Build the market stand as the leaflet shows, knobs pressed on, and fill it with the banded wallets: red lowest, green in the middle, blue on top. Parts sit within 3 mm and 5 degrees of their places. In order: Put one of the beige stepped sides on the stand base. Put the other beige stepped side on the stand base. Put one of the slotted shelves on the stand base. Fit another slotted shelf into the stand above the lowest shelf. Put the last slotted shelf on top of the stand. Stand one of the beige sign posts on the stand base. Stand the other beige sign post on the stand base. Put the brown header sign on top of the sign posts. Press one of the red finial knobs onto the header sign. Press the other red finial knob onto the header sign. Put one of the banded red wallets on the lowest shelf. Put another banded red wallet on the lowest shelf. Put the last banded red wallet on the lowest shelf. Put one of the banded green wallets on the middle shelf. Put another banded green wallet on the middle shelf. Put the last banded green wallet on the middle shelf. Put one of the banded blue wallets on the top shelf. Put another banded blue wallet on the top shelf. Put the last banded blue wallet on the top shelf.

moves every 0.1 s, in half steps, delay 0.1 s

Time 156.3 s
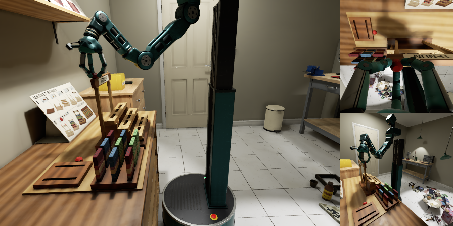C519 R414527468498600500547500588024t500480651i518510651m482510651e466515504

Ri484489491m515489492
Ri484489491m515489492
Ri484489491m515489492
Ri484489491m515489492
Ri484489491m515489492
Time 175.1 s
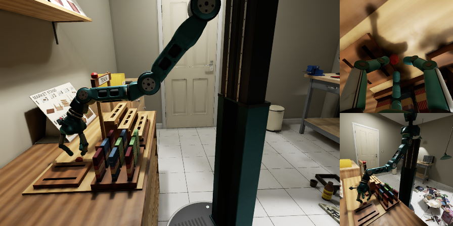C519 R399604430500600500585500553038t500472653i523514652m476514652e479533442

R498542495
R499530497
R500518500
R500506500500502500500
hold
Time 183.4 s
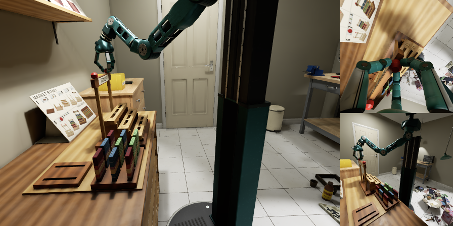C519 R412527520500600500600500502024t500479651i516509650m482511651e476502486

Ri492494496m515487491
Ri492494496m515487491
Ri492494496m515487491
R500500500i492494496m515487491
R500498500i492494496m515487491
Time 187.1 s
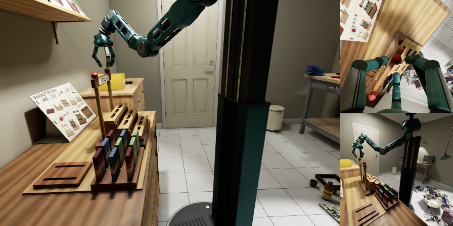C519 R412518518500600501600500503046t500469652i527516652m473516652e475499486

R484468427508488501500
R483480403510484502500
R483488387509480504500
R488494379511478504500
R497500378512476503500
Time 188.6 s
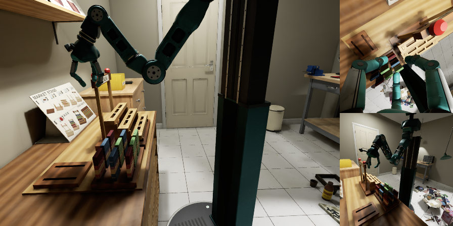C519 R423533438495596528584489553046t500469652i527516652m473516652e484522439

R564578431512482487500
R567578430512480487500
R570574429512478486500
R570570427512476486500
R572564423510476487500
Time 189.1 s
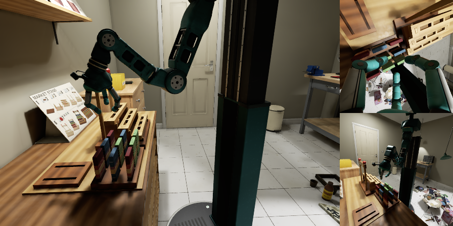C519 R441553419500592540570472565046t500469652i527516652m473516652e502531432

R571562421509476489500
R566560427508478490500
R558560435507480492500
R544558451505484493500
R531556467502488494500
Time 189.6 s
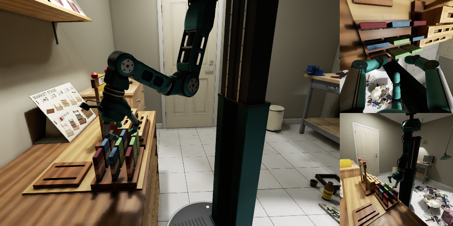C519 R459570400499587548553459575046t500469652i527516652m473516652e514533428

R518546481
R507534492
R503518497500500500500
hold
R500500500
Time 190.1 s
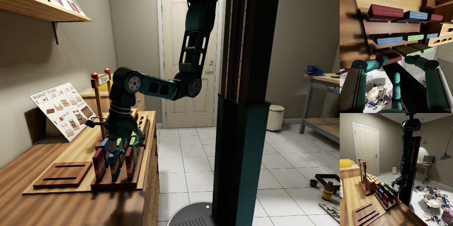C519 R462579397499587550549457576046t500469652i527516652m473516652e517534428

hold
Rt500496500i503502500m502499500
hold
hold
hold
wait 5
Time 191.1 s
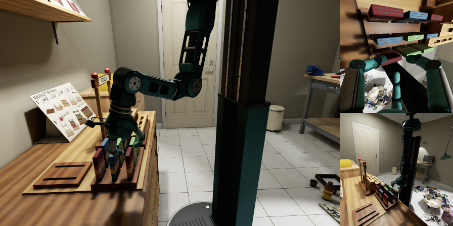C519 R462579397499587549549457576049t500465652i530517652m475515652e517534428

hold
R498516499
R498534499
R499544502
R499542502
R501534503
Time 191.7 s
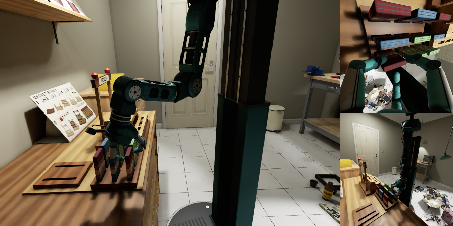C519 R462586397499587550549457576049t500465652i530517652m475515652e517534429

R502524501
R500512500
hold
R500500500
hold
Rt500510500i492495501m507496501
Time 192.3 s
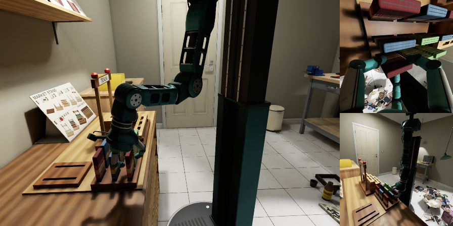C519 R462591397499587549549457576049t500465652i530517652m475515652e517534429

Rt500511500m510494499
Rt500509500i492495500m511494498
Rm512493496
Rm511494496
Rm512493495
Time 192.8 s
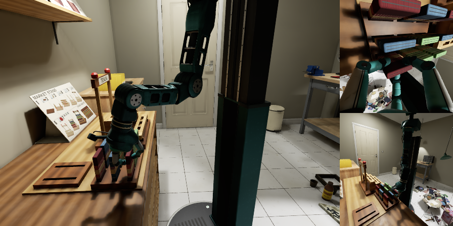C519 R462591397499587549549457576027t500476653i522513653m486508651e517534429

Rt500502499i497498499m513493493
Rt500503499i495497499
Rt500504499i494497498
Rt500505498i493496497
Rt500506498i492496496
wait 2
R500478500
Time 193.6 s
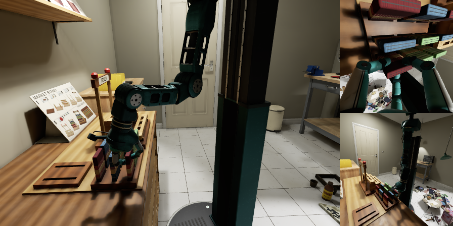C519 R462591397499587549549457576025t500476653i521512652m487507651e517534429

R498456499498500499500
R498436495497498501500
R497424492494498504500
R497412492491496507500
R497406497487496510500
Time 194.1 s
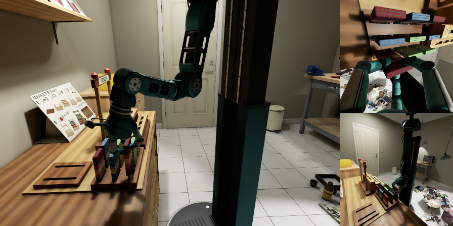C519 R461578396497588547549461578025t500476653i521512652m487507651e517534429

R496416509487496510500
R496432526491496507500
R493450545495496507500
R490464563
R491480582503500503500
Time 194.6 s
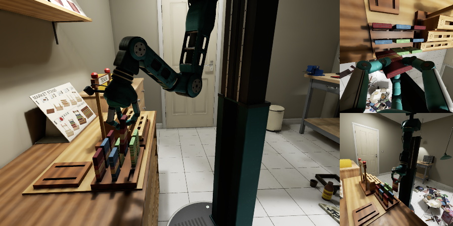C519 R460558400488592537548473583025t500476653i520512652m487507651e517535431

R490492600
R493500609504502501500
R497502613506502502500
R501502615506504502500
R503502616503504503500
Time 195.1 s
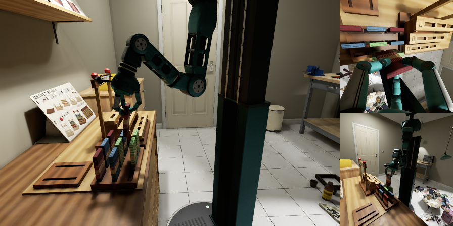C519 R458555427486591539549472582025t500476653i520512652m487507651e524537441

R501504615503504503500
R502508613505504504500
R503516609506502502500
R503522605506502500500
R505528590507502499500
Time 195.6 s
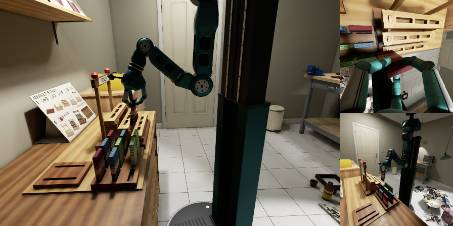C519 R459557457485590541552472580025t500476653i520512652m487507651e532537445

R506532571505502498500
R504536549
R503538529503500499500
R502536512
R501530503
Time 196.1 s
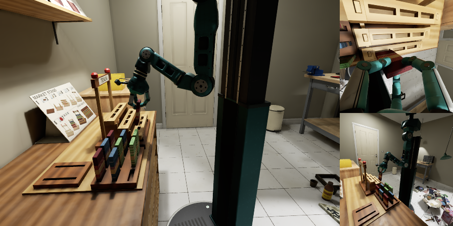C519 R460566475486589544553469579025t500476653i520512652m487507651e534537444

R502516501
R500504500
R500500500
hold
hold
R499500497502500501500
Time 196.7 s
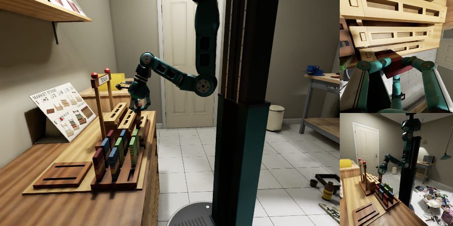C519 R460570475486588545553468579025t500476653i520512652m487507651e536537443

R500502496
R500506496
R501508498499498502500
R500510500
R500512500500500500500
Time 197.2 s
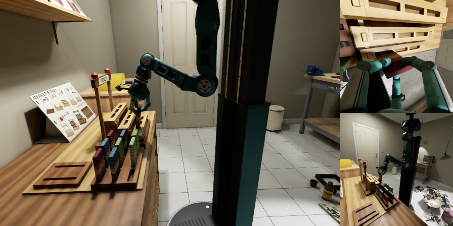C519 R460572475485588545553469579025t500476653i520512652m487507651e537537443

R500512500
R504508501
R507502505
R502500505501500498500
R497502501502500494500
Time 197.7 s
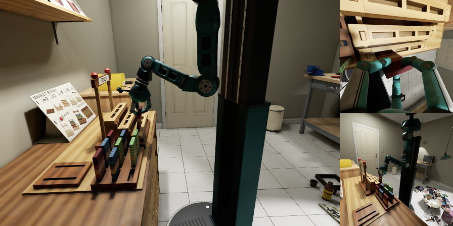C519 R461574475486588545553468579025t500476653i520512652m487507651e538537443

R492504499504500491500
R489508496502500490500
R489510496502500490500
R491510496504500491500
R490508498504500491500
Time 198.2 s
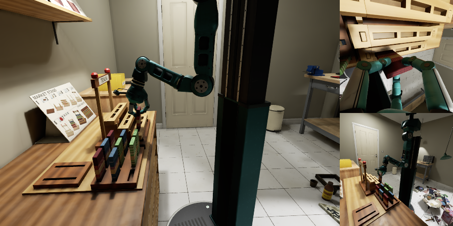C519 R459575474493588547550462578025t500477652i520512652m487508651e534537444

R491506496503500493500
R493506495502500494500
R496508499501500496500
R498510499
R498512499
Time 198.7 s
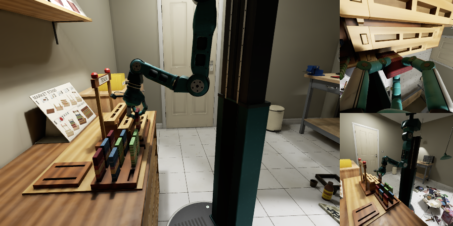C519 R457577474498587549548458577025t500477652i520512652m487508651e529537445

R500508500
hold
hold
hold
Rt500487500i508505500m494504499
Rt500489498i506504498
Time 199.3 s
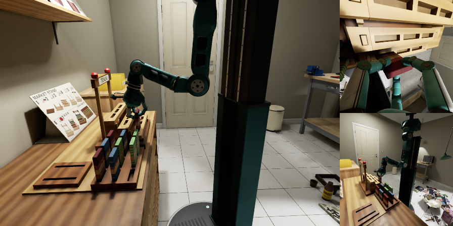C519 R457578474497587549548458577024t500477652i520512652m487508651e529537445

Rt500490498i506504498m494504499
Rt500493500i508505500m492505500
Rt500497502i505503502m492505502
Rt500500502
Rt500502501i500500501m498501502
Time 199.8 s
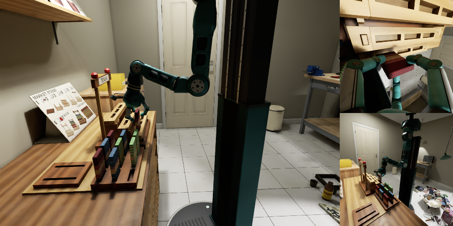C519 R457579474498587549548458577050t500463652i530518651m477513650e530537445

Rt500502500
hold
hold
R500478500
R500458500
R501452498500498500500
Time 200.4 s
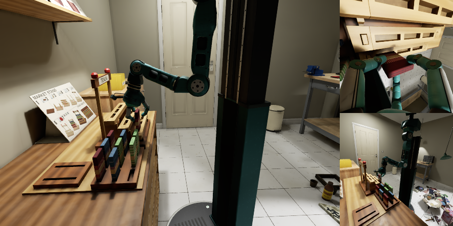C519 R457577474497587549548458577050t500465652i531518652m475515652e529537445

R501456498503494499500
R497468497505486498500
R496482494510478497500
R496492490512470496500
R497496486517462496500
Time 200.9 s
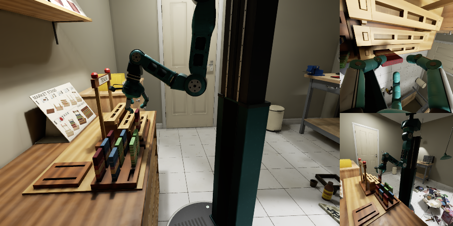C519 R457567473493585552539454580050t500465652i531518652m475514652e527537446

R493496484519454497500
R490496481519448497500
R491500479519446495500
R491502479522446494500
R492502477520446493500
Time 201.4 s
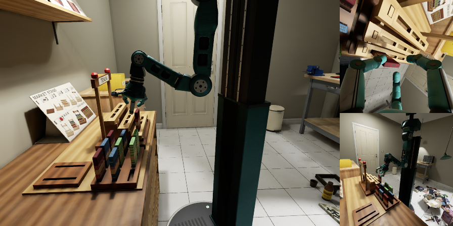C519 R454566469471576558502440580050t500465652i531518652m475515652e532537445

R492502477519446495500
R492504477519446495500
R492506477520446493500
R493508480521444491500
R495508481519446490500
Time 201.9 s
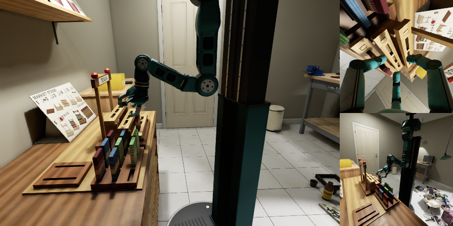C519 R451567462447568551462428557050t500465652i531518652m475515652e537537445

R495508481519446490500
R494510483519446490500
R493510484519446490500
R495510485522446489500
R493508484522446489500
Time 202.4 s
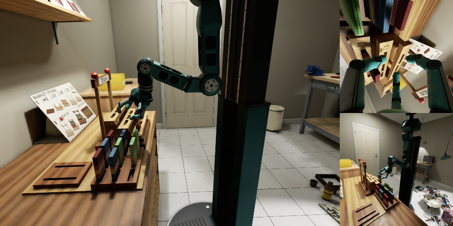C519 R449569457432566531436425517050t500465652i531518652m475515652e540537445

R491506484520446487500
R490504483520448487500
R490502483520448487500
R486500481520446487500
R484500481520446487500
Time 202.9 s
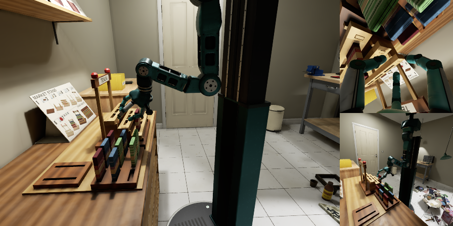C519 R447571452429570509431435469050t500465652i531518652m475515652e539537445

R485500479520446487500
R485498479519448484500
R483498478519448484500
R482502480521448485500
R484504481522448483500
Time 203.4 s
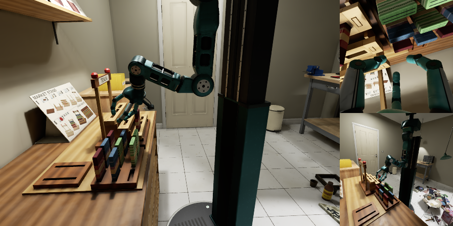C519 R443571446440580490450453427050t500465652i531518652m475514652e531537444

R484504481520448482500
R481506482520448482500
R483508483520448482500
R484510485521448480500
R484510487521448480500
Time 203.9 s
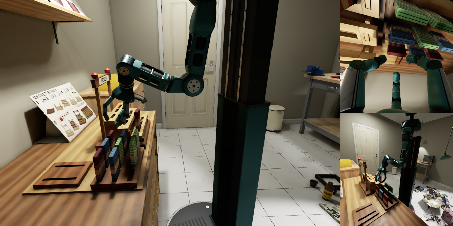C519 R439573441462591482486475404050t500465652i531518652m475514652e521536443

R483510489521450480500
R485512490521450480500
R486512492520452482500
R487512495519458484500
R488510497517466485500
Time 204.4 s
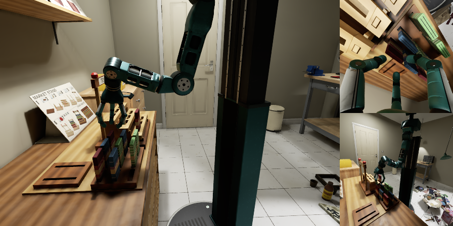C519 R435576438487599488529492405050t500465652i531518652m475514652e511534440

R488510497513472488500
R492514499509478493500
R494514500506486496500
R498508499503492497500
R500502500
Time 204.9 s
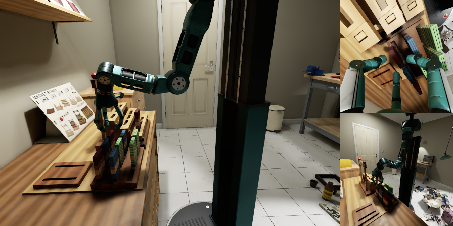C519 R433579438499600498551499414050t500465652i531518652m475514652e506533439

hold
hold
Ri495497500m495503500
hold
hold
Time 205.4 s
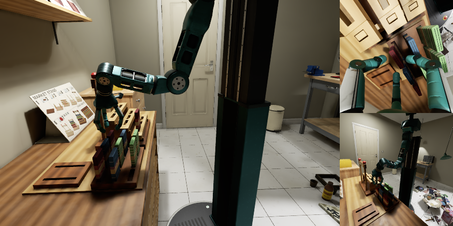C519 R433580438500600498552499415050t500465652i528516652m473516652e506533438

hold
hold
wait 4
R501520498
R501540498502502501500
R501542498
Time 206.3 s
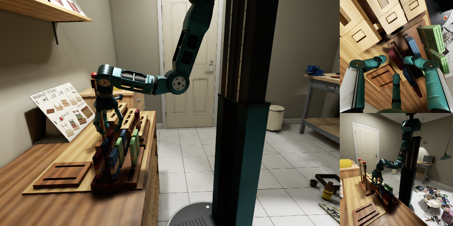C519 R433583438500600499552499415050t500465652i526515652m470517652e506533438

R501530498
R500516500
R500506500
hold
hold
